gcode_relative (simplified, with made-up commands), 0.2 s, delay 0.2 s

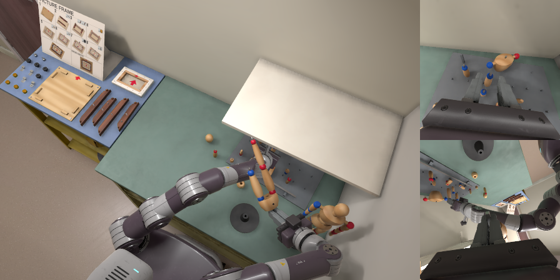R 345 -235 317, 37 73 -58, -85 52 11, 7. L 655 -138 112, 77 -8 -64, -11 -99 -1, 35. Base. Camera 57 -154 1284, 39 21 -90, 49 -87 0

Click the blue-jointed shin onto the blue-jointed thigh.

T1 G91 G1 X0.0 Y0.0 Z0.0 A0.0 B0.0 C0.0 S0.2
T2 G91 G1 X8.7 Y-1.3 Z-7.2
